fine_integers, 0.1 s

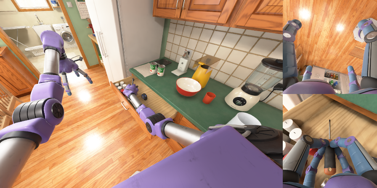R 877 -268 73, 71 -38 -60, -71 -33 -63, 21, tips 0 -17 174, 13 0 172, 6 24 177, -22 -7 176. L 779 202 374, -1 7 -100, -17 -98 -7, 195, tips 0 110 179, 110 0 179, 0 -110 179, -110 0 179. Camera 95 -32 791, 66 -28 -70, -39 -92 0
87689,-26813,7306,-20400,17040,-13085,2068,0,-1657,17434,1258,-11,17220,623,2371,17744,-2180,-750,17610,77860,20231,37376,-30583,2613,209,19540,0,10977,17882,10986,1,17877,-2,-10985,17878,-10986,0,17877

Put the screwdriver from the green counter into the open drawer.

88020,-27380,4491,-20343,16843,-13179,594,0,-1651,17434,1192,-1,17149,32,1158,17129,-1187,-5,17111,77856,20246,37378,-30589,2610,222,19540,0,10979,17881,10987,1,17877,-2,-10987,17877,-10987,0,17877
